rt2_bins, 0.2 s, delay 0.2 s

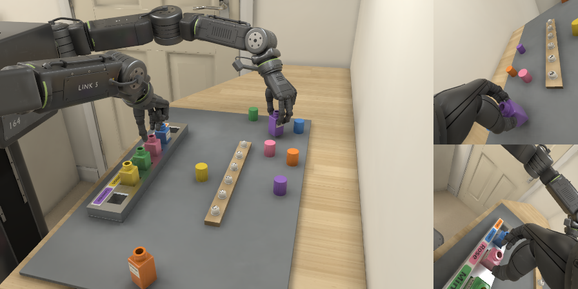R 420 24 96, 0 0 -100, 2 100 0, 40, tips 13 13 105, 20 66 105, 6 65 105, -9 34 49, -18 35 44. L 687 222 62, 0 0 -100, -71 70 0, 25, tips 13 -21 104, 20 -58 105, 5 -58 105, -8 -34 53, -17 -33 48. Base. Camera 786 -661 499, -25 83 -51, 96 27 -3

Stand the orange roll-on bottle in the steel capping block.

0 144 87 127 128 128 117 126 128 128 128 128 128 128 128 128 128 128 128 129 128 128 128 103 94 138 127 127 111 225 128 128 128 128 128 128 128 128 128 128 128 127 128 128 127 128 128 128
